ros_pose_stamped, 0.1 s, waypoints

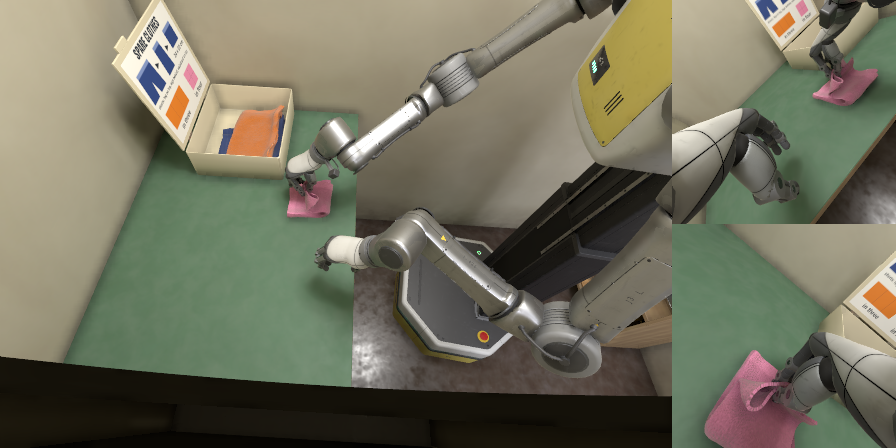R 694 11 835, -8 -1 -100, 99 15 -8, 0, tips 16 38 135, 26 53 135, 8 54 137, -11 51 131. L 538 254 900, 0 0 -100, -98 17 0, 48, tips 13 -18 134, 25 -83 135, 6 -83 135, -11 -84 131. Base. Camera 523 581 1654, 6 -50 -87, -98 -17 3
right_pose: {position: {x: 0.6937, y: 0.0113, z: 0.8347}, orientation: {x: -0.652, y: -0.757, z: 0.031, w: 0.028}}
right_gripper: {position: 0.0000}
right_thumb: {thumb_x: 0.0165, thumb_y: 0.0384, thumb_z: 0.1350}
right_index: {index_x: 0.0261, index_y: 0.0527, index_z: 0.1353}
right_middle: {middle_x: 0.0084, middle_y: 0.0543, middle_z: 0.1367}
right_ring: {ring_x: -0.0112, ring_y: 0.0513, ring_z: 0.1312}
left_pose: {position: {x: 0.5380, y: 0.2542, z: 0.9000}, orientation: {x: -0.643, y: 0.766, z: -0.002, w: 0.001}}
left_gripper: {position: 0.0483}
left_thumb: {thumb_x: 0.0133, thumb_y: -0.0184, thumb_z: 0.1341}
left_index: {index_x: 0.0250, index_y: -0.0826, index_z: 0.1354}
left_middle: {middle_x: 0.0062, middle_y: -0.0832, middle_z: 0.1352}
left_ring: {ring_x: -0.0113, ring_y: -0.0836, ring_z: 0.1310}
base: {forward: 0.0000, left: 0.0000, turn_left: 0.000}

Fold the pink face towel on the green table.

right_pose: {position: {x: 0.7055, y: 0.0133, z: 0.8287}, orientation: {x: -0.651, y: -0.754, z: 0.070, w: 0.057}}
right_thumb: {thumb_x: 0.0214, thumb_y: 0.0751, thumb_z: 0.1189}
right_index: {index_x: 0.0197, index_y: 0.0342, index_z: 0.1260}
right_middle: {middle_x: 0.0056, middle_y: 0.0413, middle_z: 0.1300}
right_ring: {ring_x: -0.0111, ring_y: 0.0510, ring_z: 0.1317}
left_pose: {position: {x: 0.5387, y: 0.2542, z: 0.9008}, orientation: {x: -0.643, y: 0.766, z: -0.002, w: -0.002}}
left_gripper: {position: 0.0491}
left_thumb: {thumb_x: 0.0128, thumb_y: -0.0178, thumb_z: 0.1345}
left_index: {index_x: 0.0246, index_y: -0.0827, index_z: 0.1357}
left_middle: {middle_x: 0.0060, middle_y: -0.0838, middle_z: 0.1357}
base: {forward: 0.0002, left: 0.0001, turn_left: 0.000}
